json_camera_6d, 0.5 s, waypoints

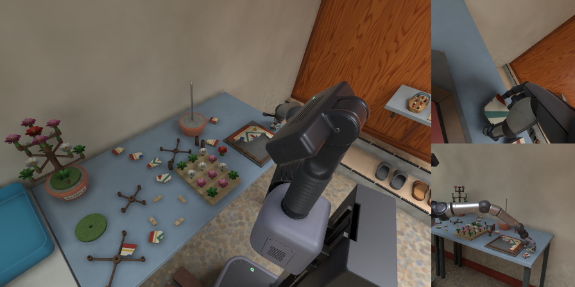R 364 -110 1365, -5 72 69, 38 -63 68, 39, tips 12 4 105, 13 74 106, 6 36 62, -8 34 55. Base. Camera 867, 5 -72 -69
{"arm": {"position": [0.364, -0.110, 1.365], "rotation": [-0.923, -0.300, 0.243, 0.383, -0.628, 0.678], "gripper": 0.039, "thumb": [0.012, 0.004, 0.105], "index": [0.013, 0.074, 0.106], "middle": [0.006, 0.036, 0.062], "ring": [-0.008, 0.034, 0.055]}, "base": [0.000, 0.000, 0.000]}

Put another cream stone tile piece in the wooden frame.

{"arm": {"position": [0.366, -0.128, 1.348], "rotation": [-0.928, -0.291, 0.235, 0.371, -0.636, 0.677], "gripper": 0.018, "thumb": [0.013, 0.020, 0.104], "index": [0.014, 0.057, 0.104], "middle": [0.006, 0.036, 0.059], "ring": [-0.008, 0.034, 0.052]}, "base": [0.000, 0.000, 0.000]}
